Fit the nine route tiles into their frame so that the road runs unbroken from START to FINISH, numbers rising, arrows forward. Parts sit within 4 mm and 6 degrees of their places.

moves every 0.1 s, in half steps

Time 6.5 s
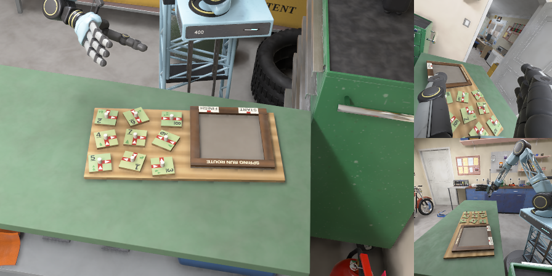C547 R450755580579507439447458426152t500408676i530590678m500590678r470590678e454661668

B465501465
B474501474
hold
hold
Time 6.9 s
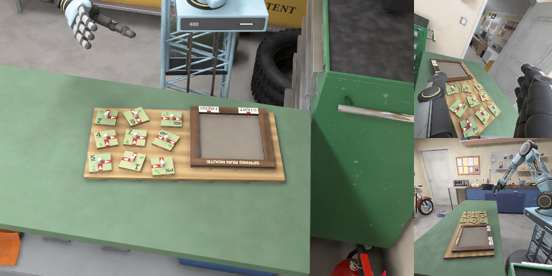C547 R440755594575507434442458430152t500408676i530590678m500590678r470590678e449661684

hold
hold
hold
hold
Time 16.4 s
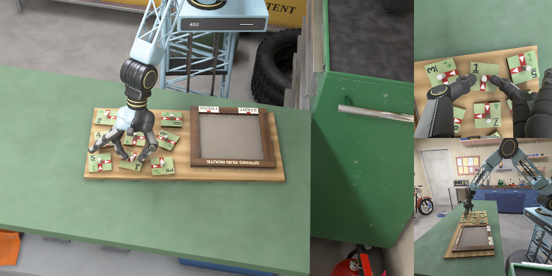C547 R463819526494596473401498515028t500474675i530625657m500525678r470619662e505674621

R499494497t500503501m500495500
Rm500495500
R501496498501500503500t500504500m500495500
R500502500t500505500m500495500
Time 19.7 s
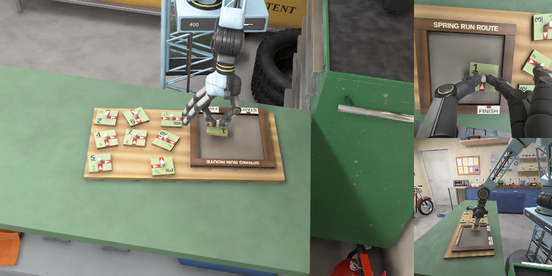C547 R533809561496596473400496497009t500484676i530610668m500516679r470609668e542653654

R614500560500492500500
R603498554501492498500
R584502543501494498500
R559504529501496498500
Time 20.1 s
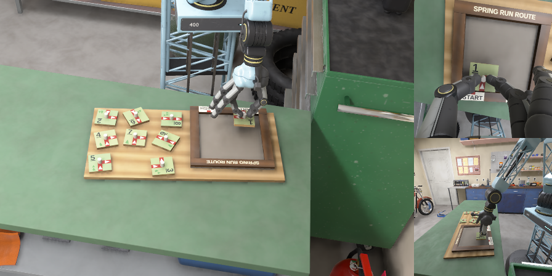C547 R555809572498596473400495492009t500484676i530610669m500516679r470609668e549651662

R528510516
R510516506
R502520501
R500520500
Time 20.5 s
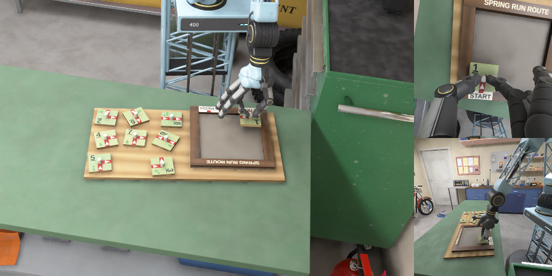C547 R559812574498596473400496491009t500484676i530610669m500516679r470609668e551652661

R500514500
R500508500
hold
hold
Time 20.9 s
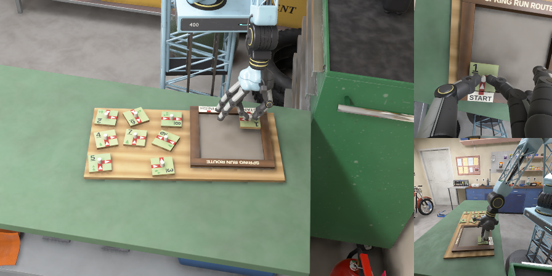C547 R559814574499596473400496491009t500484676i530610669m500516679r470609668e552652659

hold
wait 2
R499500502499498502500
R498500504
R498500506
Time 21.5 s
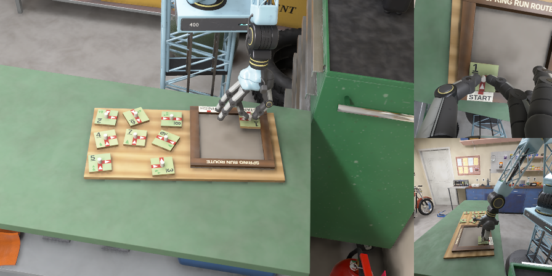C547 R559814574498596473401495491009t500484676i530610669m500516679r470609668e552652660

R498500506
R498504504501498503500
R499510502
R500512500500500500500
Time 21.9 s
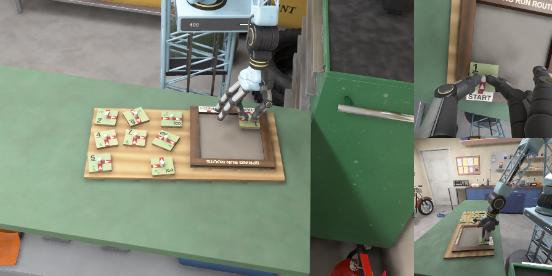C547 R559816575497596473401494490009t500484676i530610669m500516679r470609668e553653660

R498510499
R499506502
R505506504
R505506504
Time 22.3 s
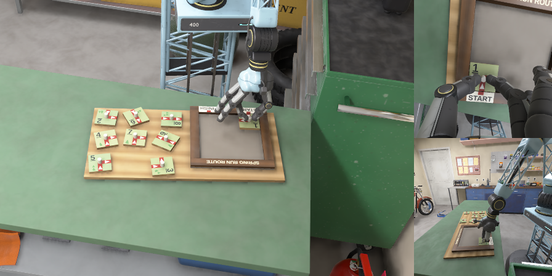C547 R559817575498596473401495490009t500484676i530610669m500516679r470609668e553653658

R503504503
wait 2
Rt500504498i500498501m500492497r500499501
Rt500505498i500497502r500496502
Ri500495503m500491497r500494504
Rt500506498i500494504m500490496r500492504
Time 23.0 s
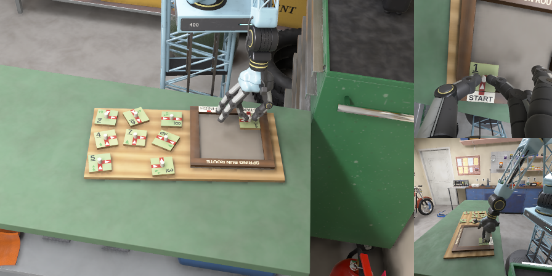C547 R559817576498596473401495490008t500485675i530607670m500516679r470606670e553653658

Rt500504498i500496502m500492497r500496502
Rt500501499i500501499m500497499r500501499
R500498500t500499500i500504497m500501500r500505497
R500496500
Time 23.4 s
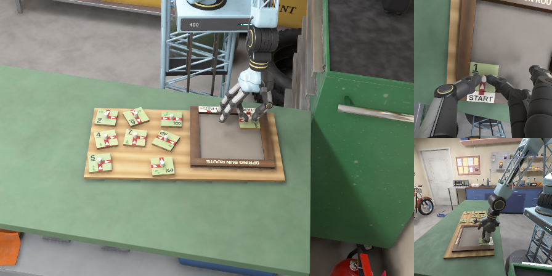C547 R559817576498596473401495490009t500484675i530604672m500517679r470603672e553653659

R500492500t500499500m500501500
R497486501t500499500i500501500m500501500
R496478500t500496500m500503500
R478474500t500493500i500505497m500506499r500507496
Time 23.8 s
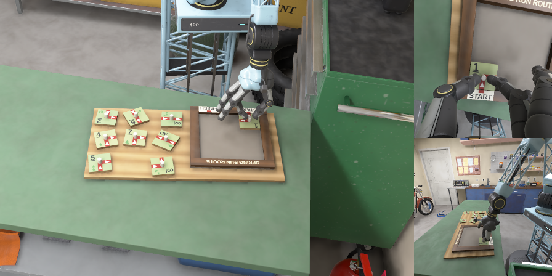C547 R559814576498596473401495490013t500483676i530608669m500519679r470606670e553652661

R456476497t500490500i500510493m500507499r500512492
R419486497500498500500i500513490r500514491e459488500
R393494497i500511491r500510493e457490495
R374498495i500508494m500501500r500507494e453494489
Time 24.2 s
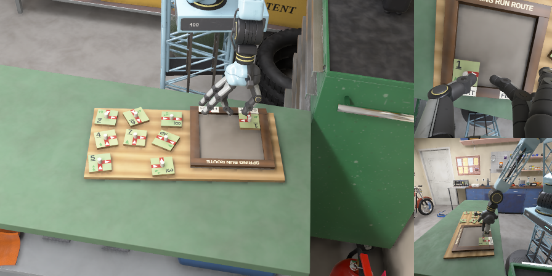C547 R544811575498596473401495489028t500474676i530620661m500525678r470621660e545650662

R363500495500498500500r500503497e450498484
R360500494i500503498r500505496e452500480
R362500494500498500500r500503497e457502478
R361500496r500505496e466506473
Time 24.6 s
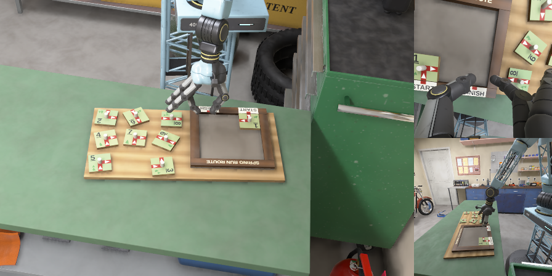C547 R516811574499596473401496488029t500473676i530625657m500525678r470623659e534649658

R363500495500498500500r500502498e474512468
R370500496e473514467
R377500494500498500500i500501499
R376500496
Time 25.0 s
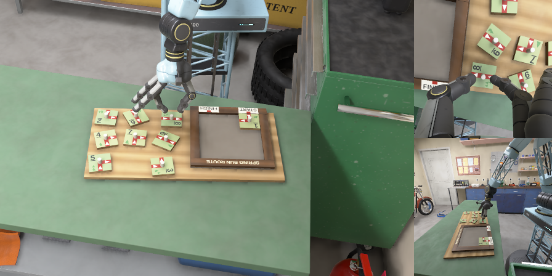C547 R489811574500596473401497487029t500473676i530624658m500525678r470624657e527651652

R370500494499498502500
R368500495499498502500i500502498
R363498495500498500500
R366498494500498500500
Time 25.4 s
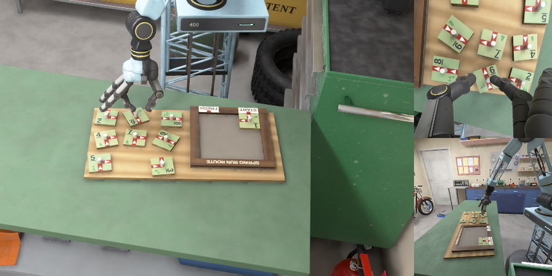C547 R461811573501596473401497485029t500473676i530623659m500525678r470625657e513655645

R372500495e446528463
R396500496
R425502497
R457502499500498500500
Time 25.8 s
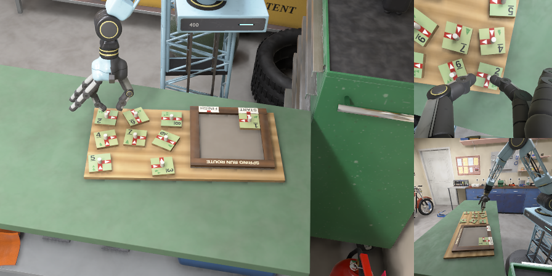C547 R439811572501596473401497484029t500473676i530623659m500525678r470625657e503660639

R483504499
R498504499
R502504501
hold
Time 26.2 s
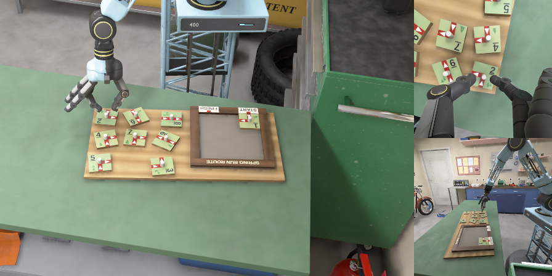C547 R437812572502596474401497483029t500473676i530623659m500525678r470625657e501661638

hold
hold
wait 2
R498508499t500501500i500502498m500498500
R497518501500502500500t500504500m500495500
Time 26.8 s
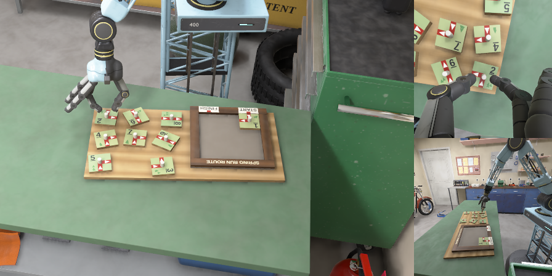C547 R437813572502596473401497483028t500473676i530623659m500525678r470625657e501661638

R496526500
R496528500t500504500m500495500
R498522499t500504500m500495500
R500516500t500504500m500495500
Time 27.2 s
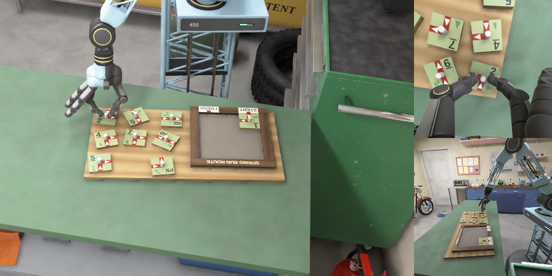C547 R436818572501596474401497484018t500478676i530622659m500519678r470625657e498664635

Rt500504500m500495500
Rt500504500m500495500
Rt500504500m500500499
Rt500504500m500501500
Rt500499500m500498499
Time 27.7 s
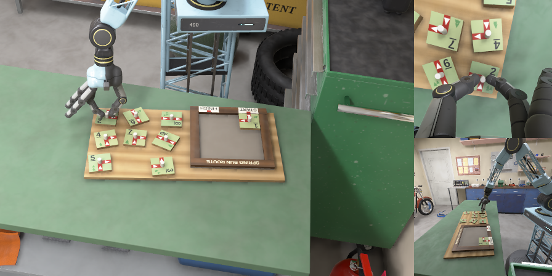C547 R436819572501596473401497484011t500482676i530622659m500516678r470625657e498664635

R500498500t500502499i500501499m500493498r500498502
Rt500504498i500497503m500489496r500493506
R500498500i500493506m500491497
R500496500t500505498i500491507r500492506
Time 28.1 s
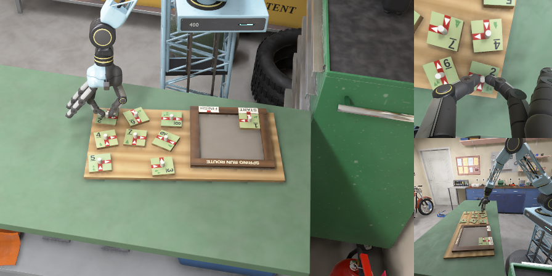C547 R436819572501596473401497484009t500482675i530620661m500514677r470621660e498664635

R500490500i500491507m500493498r500492506
R502480501i500493505r500492506
R506470500500502500500i500495503r500492505
R522462500500508500500i500497502r500492505
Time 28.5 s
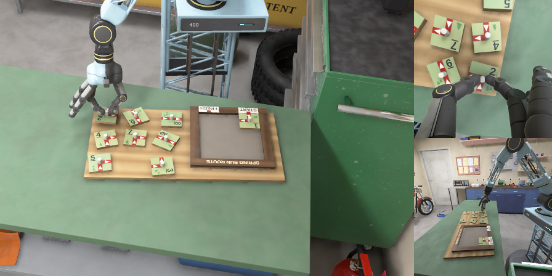C547 R436815572501596473401497485008t500482675i530609669m500514678r470611668e500662637

R540460502500516500500i500496502r500492505
R562468502502524501500i500495503r500492505
R573480502502528501500r500492505
R578490500500530500500i500495503r500494503
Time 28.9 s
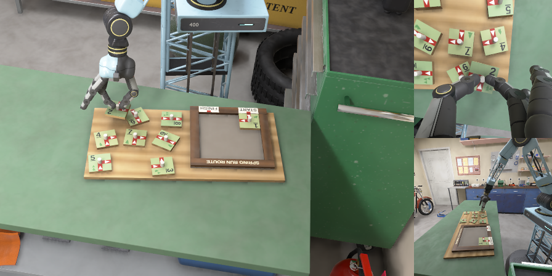C547 R448808573497596474400497500008t500482675i530605672m500514678r470601674e511657642

R575494501500530500500
R573496502500530500500
R571500501500528500500r500498500
R573502502502528501500
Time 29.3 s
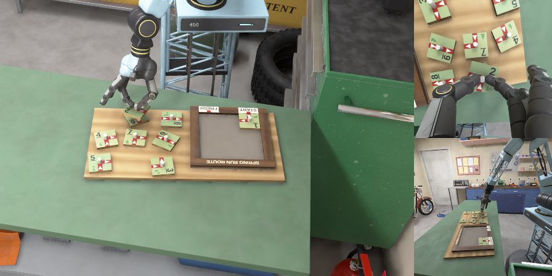C547 R463807573491596475402497522008t500482675i530601674m500514678r470597675e525655646

R577500502502530501500i500499500r500497501e565498516
R586500501500532500500e560496523
R586500501500534500500e560496523
R580502501500532500500i500497501e563502515
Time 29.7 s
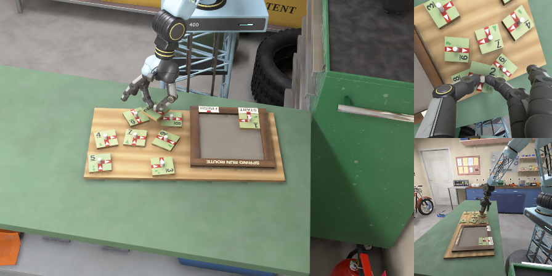C547 R479807573485596477410496543008t500482675i530600674m500514678r470594676e538654650

R572502499500528500500e567508511
R565502501500526500500i500496502e574516509
R562500502501526498500
R565500501502526501500
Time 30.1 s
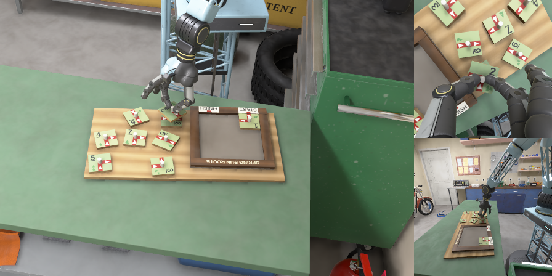C547 R494807573481596481420497560008t500482675i530596676m500514678r470594676e553656652

R569500501502528501500
R574502500500530500500
R575502501500530500500
R582500501500534500500
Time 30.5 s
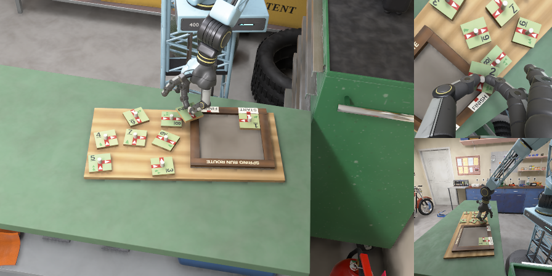C547 R508807573477596485435496576008t500482675i530596676m500514678r470594676e572663655

R595500501500538500500
R604502500500540500500
R608502500502544501500
R606502501502544501500
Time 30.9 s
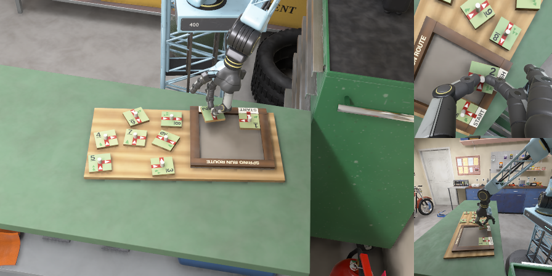C547 R529807573474596492459496591008t500482675i530596676m500514678r470594676e594675662

R584504500500534500500
R554508501501522498500
R522516498501510498500
R507524499
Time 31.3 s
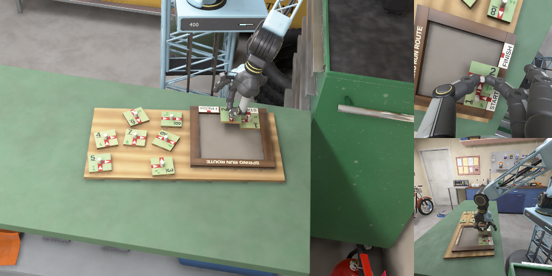C547 R542809573472596497476496597008t500482675i530596676m500514678r470594676e605683665

R500524500
R497518501
R498512499
R500508500
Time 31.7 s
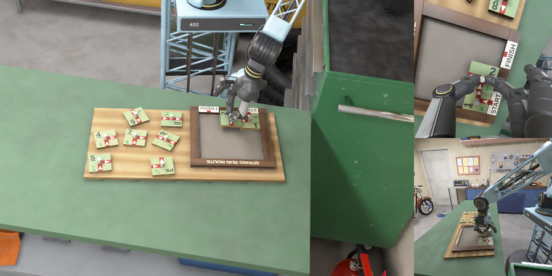C547 R543813573473596497476496597008t500482675i530596676m500514678r470594676e605685663

hold
hold
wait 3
R497498501
R495500502
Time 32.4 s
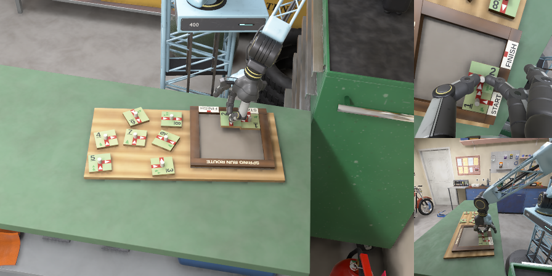C547 R542814573473596497476496597008t500482675i530596676m500514678r470594676e605685663

R493500501501502498500
R493500501
hold
R497500501
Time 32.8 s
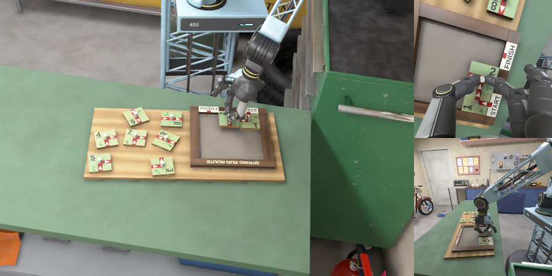C547 R541814574473596498477496597008t500482675i530596676m500514678r470594676e604684662

R499504502
R497510501
R500512500
R500510500
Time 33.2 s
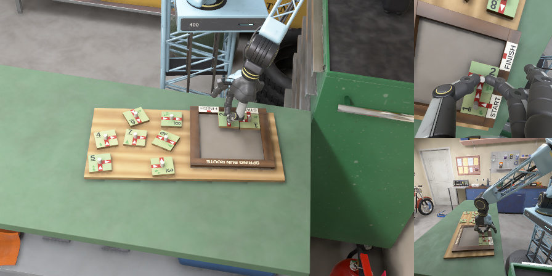C547 R541815574473596498477496597008t500482675i530596676m500514678r470594676e605685661

R502508501
R503506503
R505504504
R505502504
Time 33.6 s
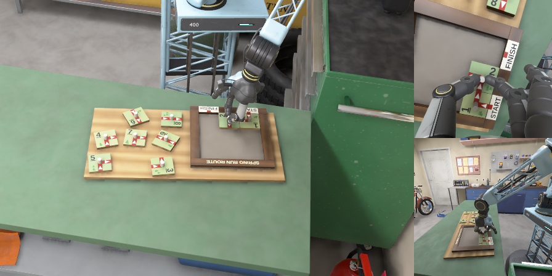C547 R541817574473596498477496597008t500482675i530596676m500514678r470594676e605685661

hold
R500502500
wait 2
R500500500t500502500m500496499
R500498500t500499500m500499500
R500496500m500501500
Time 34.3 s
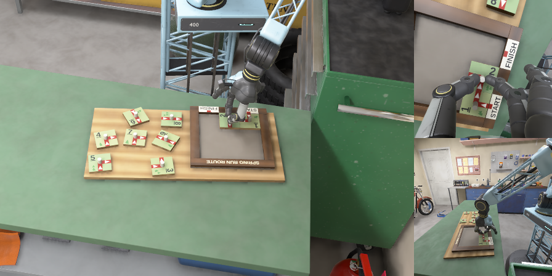C547 R542817575473596498477496597009t500481676i530596676m500514678r470594676e605685662

R500494500
R497486501t500499500m500501500
R494478500500498500500m500501500
R478474495500490500500t500495500i500502499m500505500r500502499
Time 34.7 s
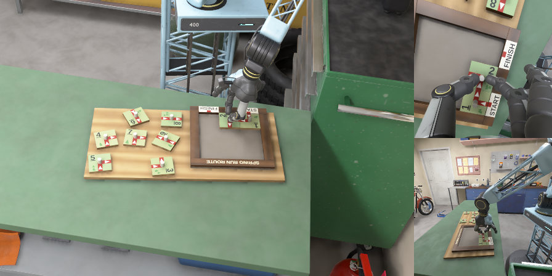C547 R541814575474596498476496597012t500480676i530596676m500515678r470594676e604684663

R459478489500480500500t500492500i500515492m500510500r500515492
R428486481501466498500t500493500i500517490r500517491
R404494475501454498500t500496500i500516490m500506500r500517490
R397498472501452498500i500514490r500515489
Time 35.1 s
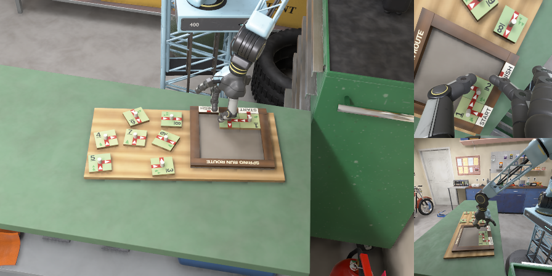C547 R528811571475597493455495589028t500473676i530611668m500524678r470610668e592675657

R404498475499454497500i500513490r500513490
R412498478499458497500r500510492e418468457
R412498478498458499500i500505495e439488459
R413500475500458500500r500503497e447498456
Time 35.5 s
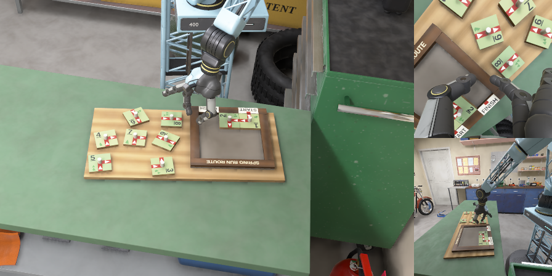C547 R509811566480597486429496571029t500473676i530623658m500525678r470622658e574668648

R412498477500458500500e443498455
R410498476501458498500e444502453
R412498478501458498500r500501500e446508452
R410500476500458500500i500501500r500500501e450516449
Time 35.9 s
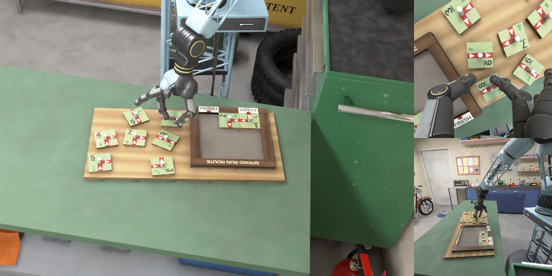C547 R491811561486597482411496546029t500473676i530624657m500525678r470625656e562669638

R407498474500456500500r500500501e452522443
R402498475500454500500e454532438
R401498472500454500500e457544432
R401500472501452498500e457556426
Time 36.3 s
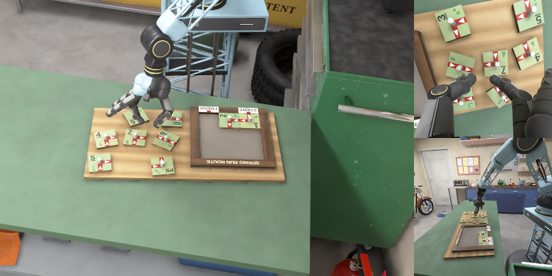C547 R473811557492598479402496520029t500473676i530625657m500525678r470624657e553676625

R398500470501452498500r500501499e451560425
R397500472500452500500e427546437
R397498472500452500500e405528452
R406498476500456500500e402520464
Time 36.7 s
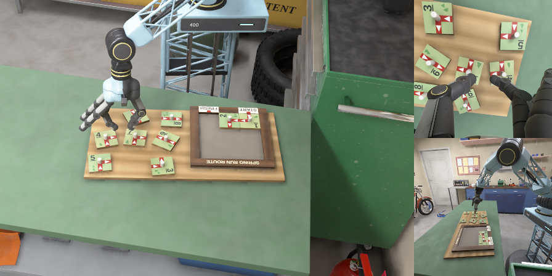C547 R450811550501598480402497481029t500473676i530625657m500525678r470623658e538686612

R426502480500464500500e423518472
R453506487499476502500
R477506493
R492506499500498500500
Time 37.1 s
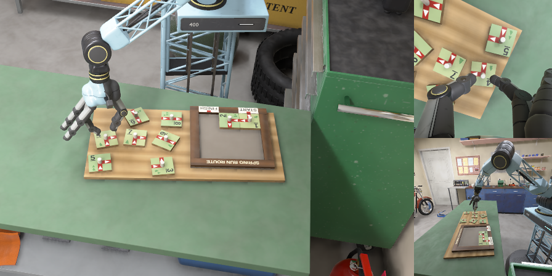C547 R439812547505598481407498463029t500473676i530625657m500525678r470623658e526689607

R500506500500500500500
hold
hold
hold
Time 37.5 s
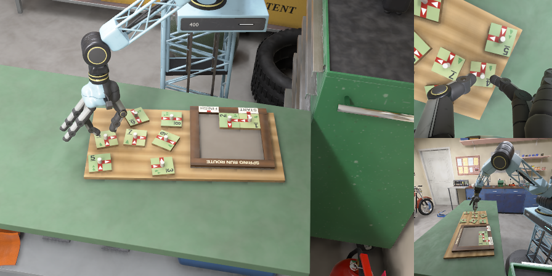C547 R439813547505598481407497462029t500473676i530625657m500525678r470623658e526689607

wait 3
R502508501t500502500m500497500
R502518501t500504500m500495500
R502526501m500495500
R500528500t500504500m500495500
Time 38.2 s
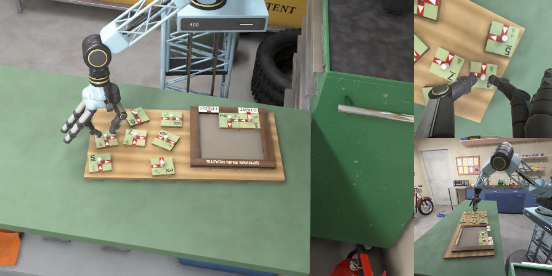C547 R439816547505598481407498462022t500476676i530625657m500521678r470623658e526690606

R499522502497500501500t500504500m500495500
R499514502t500504500m500495500
Rt500504500m500494500
Rt500504501m500494500
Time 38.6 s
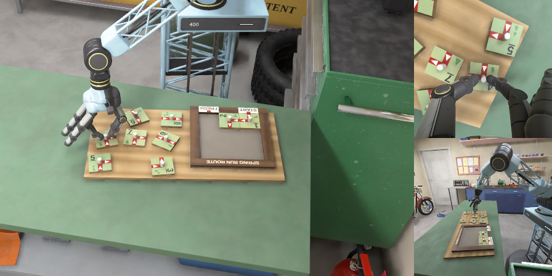C547 R439819548505598480407497462014t500480675i530625657m500517679r470623658e525691606

Rt500504500m500499499
Rt500504500m500500499
Rt500505500
Rt500505500
R500500500t500501499i500499501m500494498r500501499
Rt500503498i500496504m500489496r500497502
